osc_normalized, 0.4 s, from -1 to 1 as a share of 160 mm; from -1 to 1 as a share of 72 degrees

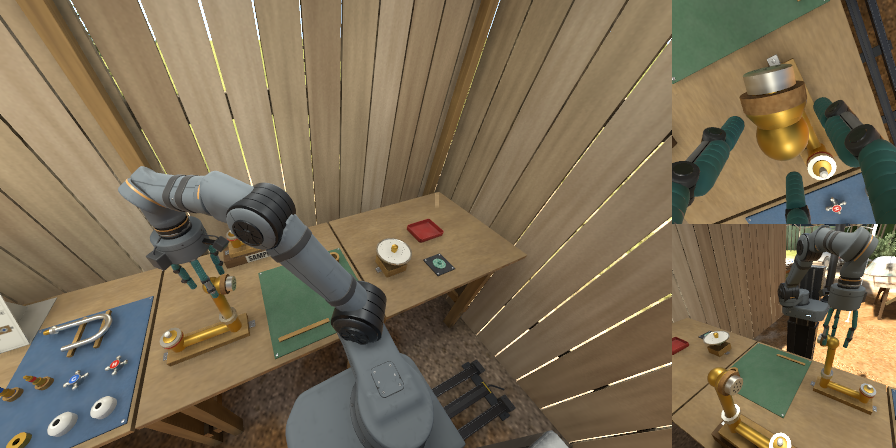R 488 306 282, 0 1 -100, -97 -26 0, 71. Base. Camera 17 134 812, 69 -31 -66, -41 -91 0

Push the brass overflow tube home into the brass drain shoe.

[-0.001, 0.001, -0.010, 0.000, 0.000, 0.000, -0.12, 0.000, 0.000, 0.000]
